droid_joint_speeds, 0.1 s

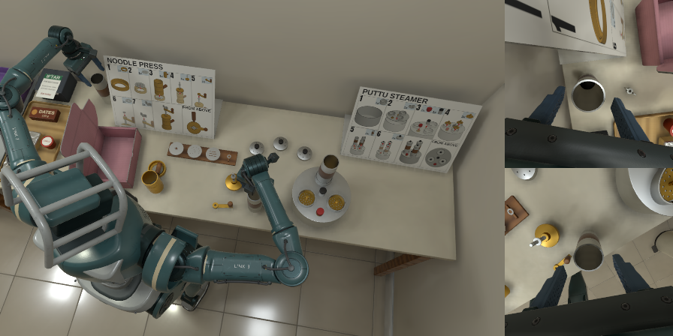R joints 116 72 -110 120 -81 90 -128, 373 -313 189, 0 0 -100, -8 -100 0, 72. L joints 109 53 -123 55 -59 82 82, 542 455 169, 1 -20 -98, -100 7 -2, 72. Torso joints 396. Base. Camera 0 -483 1395, 34 16 -93, 42 -91 0

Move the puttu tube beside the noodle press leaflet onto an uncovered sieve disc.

[0.00, 0.00, 0.00, 0.00, 0.00, 0.00, 0.00, 0.35, -0.26, -0.02, 0.02, -0.05, 0.02, -0.22, -0.07, 0.35, 0.000, 0.000, 0.000, 0.00]
